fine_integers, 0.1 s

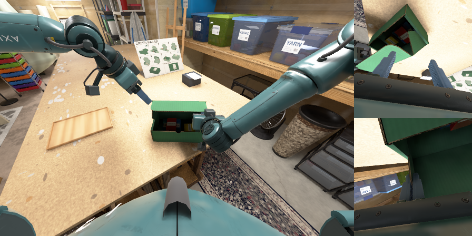R 498 -115 136, 92 -4 -40, 6 100 3, 2. L 480 128 243, 36 -30 -88, 76 64 9, 72. Base. Head 0 43. Camera 112 1 471, 73 0 -68, 0 -100 0
49801,-11460,13618,782,19768,-66,238,47981,12754,24324,11479,24032,-1696,7226,0,0,0,14,7490

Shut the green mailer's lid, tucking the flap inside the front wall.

49861,-11506,13572,814,19756,-12,18,48391,8402,24417,15625,24431,-2405,7248,-2,6,-2,15,7484
